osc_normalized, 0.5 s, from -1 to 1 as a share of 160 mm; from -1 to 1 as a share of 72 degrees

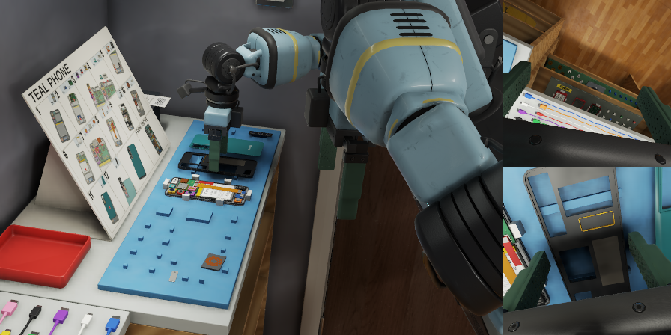R 415 -505 42, 0 1 -100, -25 -97 -1, 82. L 330 157 335, 0 0 -100, 0 100 0, 110. Base. Camera 538 923 744, -12 -88 -45, -99 10 7

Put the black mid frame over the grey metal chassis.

[-0.005, 0.001, -0.056, -0.006, 0.007, 0.001, -0.48, 0.000, 0.000, 0.000, 0.000, 0.000, 0.000, -1.00, 0.000, 0.000, 0.000]
